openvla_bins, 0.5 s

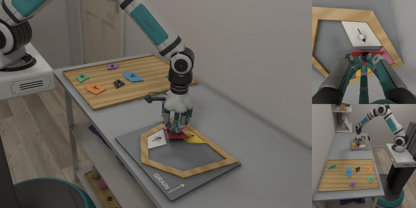R 65 84 1003, -6 86 51, 73 -31 60, 6, tips 0 -10 146, 10 -3 146, 7 9 146, -7 9 146, -10 -3 146. Base. Camera 641, 6 -86 -51

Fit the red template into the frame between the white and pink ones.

128 133 127 128 125 126 20 128 128 128 128 128 128 128 128 127 128 128 128 128 128 128 128 128 128
